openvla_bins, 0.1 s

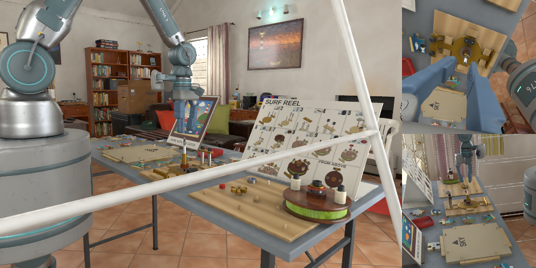R -65 -16 1004, -1 99 16, -75 9 -65, 27. Base. Camera 1111, 1 -99 -16

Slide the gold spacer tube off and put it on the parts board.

128 130 128 128 128 128 77 128 128 128
